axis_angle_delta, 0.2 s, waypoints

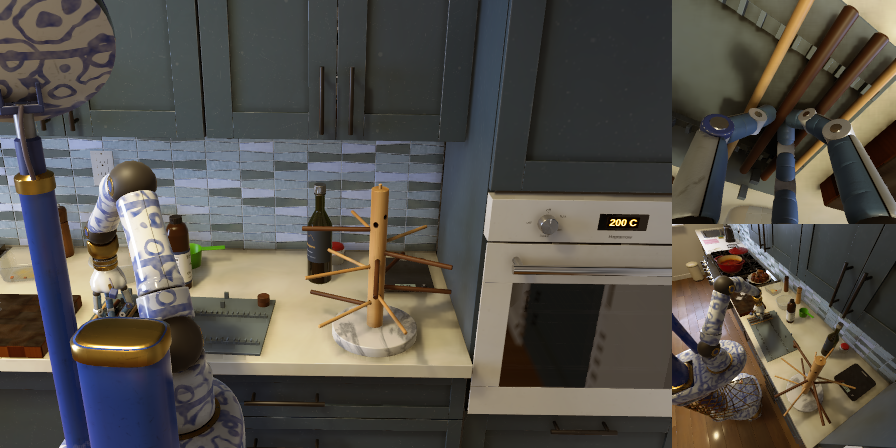R 443 293 30, 1 0 -100, -1 100 0, 7, tips 0 -17 147, 7 6 147, -6 6 147. Base. Camera -969 -372 906, 92 5 -38, 6 -100 1

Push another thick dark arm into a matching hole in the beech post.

position: 0.0 -0.1 0.5; rotation: -0.95 0.28 -0.13 0.1; gripper: 0.0; thumb: 0.0 0.6 -0.2; index: -0.6 -0.6 -0.4; middle: 0.8 -0.7 -0.5
base: 0.0 0.0 0.0
